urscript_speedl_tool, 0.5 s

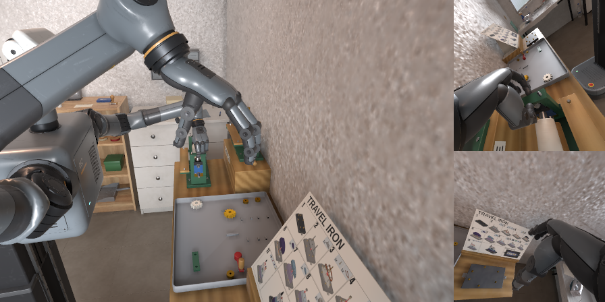R -18 186 405, 0 100 0, 98 0 -21, 96, tips 17 -13 122, 29 106 123, 6 107 125, -18 107 121. L -128 605 1187, 1 100 -6, -35 5 94, 8, tips 17 -29 107, 25 -61 109, 6 -45 63, -14 -42 57. Base. Camera 775, 0 44 90, 100 -1 0

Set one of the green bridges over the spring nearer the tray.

speedl(in_tool([0.000, 0.000, 0.000, 0.00, 0.00, 0.00]), a=5) # right
rq_move(0) # right
set_thumb([0.000, 0.000, 0.000]) # right
set_index([0.000, 0.000, 0.000]) # right
set_middle([0.000, 0.000, 0.000]) # right
set_ring([0.000, 0.000, 0.000]) # right
speedl(in_tool([0.000, 0.000, 0.000, 0.00, 0.00, 0.00]), a=5) # left
rq_move(217) # left
set_thumb([-0.003, 0.022, 0.005]) # left
set_index([0.002, -0.025, 0.008]) # left
set_middle([0.000, 0.000, 0.000]) # left
set_ring([0.000, 0.000, 0.000]) # left
set_base([0.000, 0.000, 0.000])
